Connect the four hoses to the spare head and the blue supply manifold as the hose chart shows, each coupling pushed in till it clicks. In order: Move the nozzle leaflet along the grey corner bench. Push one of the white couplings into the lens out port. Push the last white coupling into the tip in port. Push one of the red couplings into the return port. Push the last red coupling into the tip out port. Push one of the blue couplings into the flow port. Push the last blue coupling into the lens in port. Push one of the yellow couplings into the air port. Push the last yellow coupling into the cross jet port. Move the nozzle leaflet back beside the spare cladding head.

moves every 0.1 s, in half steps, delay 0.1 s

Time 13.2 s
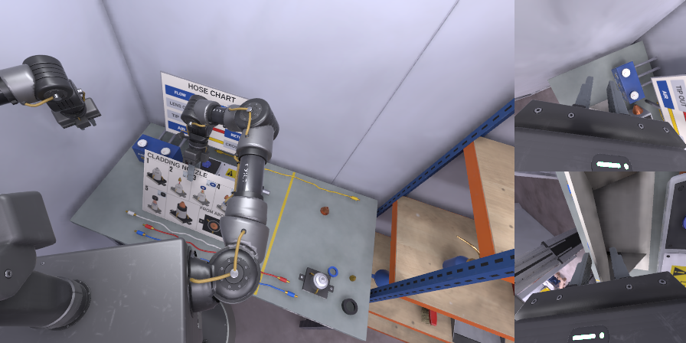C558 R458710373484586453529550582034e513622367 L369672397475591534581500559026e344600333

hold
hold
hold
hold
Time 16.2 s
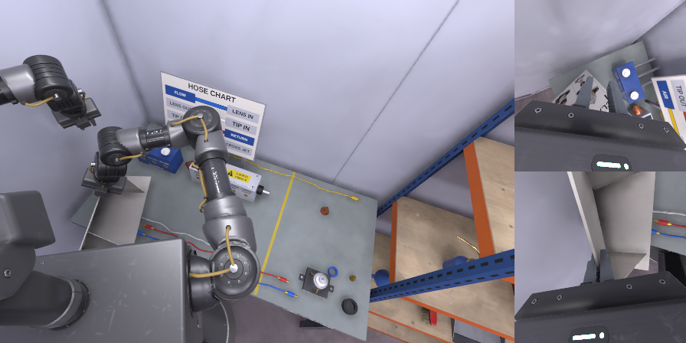C558 R382701346451587500587549499003e476631365 L369672398475591534581500559026e344600334

R401510510501534502500
R411516508501530502500
R426522509501526502500
R445528506500520500500
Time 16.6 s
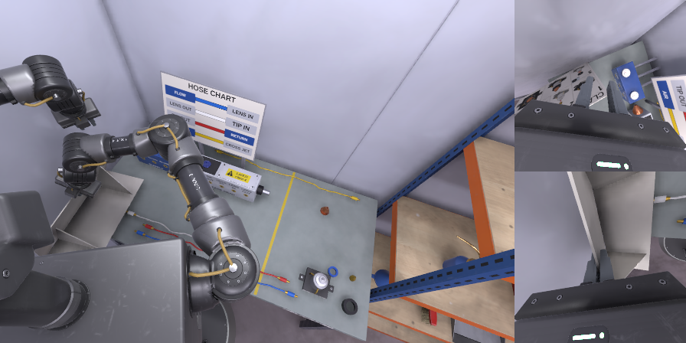C558 R363704348452587511584550479003e457633357 L369672397475591534581500559026e344600334

R462528506502514499500
R478526504
R490520502501502502500e491510493
Re500502500
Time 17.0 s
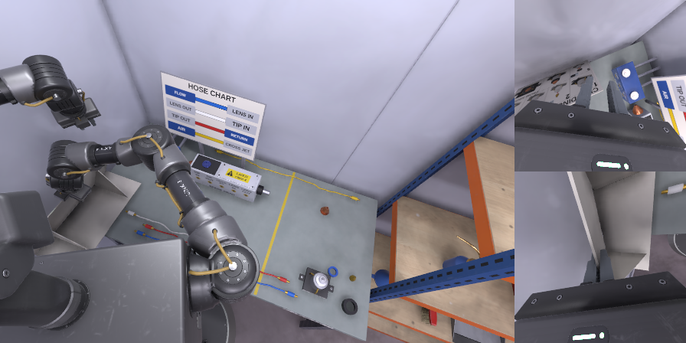C558 R355709349453587516583549473003e447636351 L369672398475591534581500559026e344600334

R503502501
hold
hold
hold
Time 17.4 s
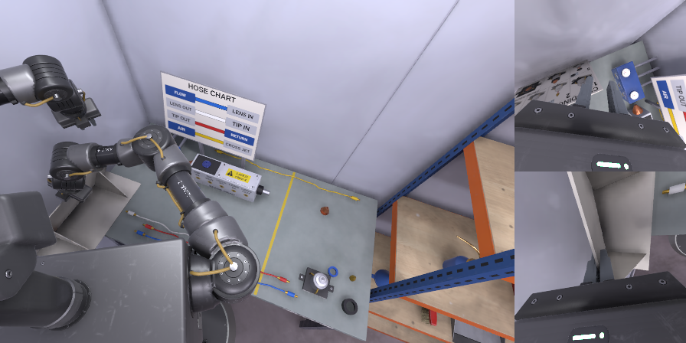C558 R356710349453587516582550472003e447637351 L369672397475591534581500559026e344600333

hold
R500502500500502500540
R500502500500502500540
R500502500500500500540
R500500500500500500530
